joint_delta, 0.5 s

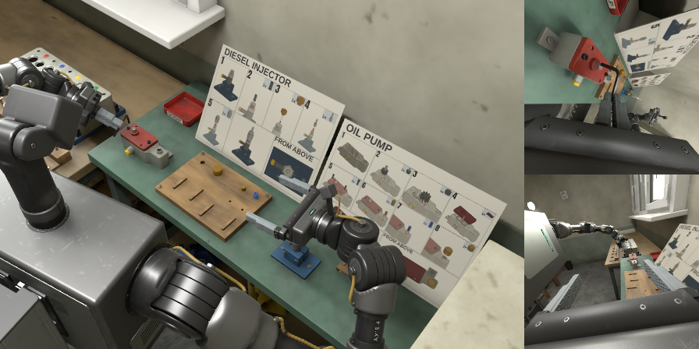R joints 15 48 19 131 -66 38 -108, 382 -234 295, 11 99 -7, 99 -11 2, 110. L joints 78 67 -94 90 -32 44 -38, 544 337 126, 19 -86 -47, 13 -46 88, 4. Torso joints 747. Camera -276 -589 1191, 59 33 -74, 48 -88 -1

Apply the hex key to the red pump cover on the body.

R499500501501500500501500 L472504503489528493500496
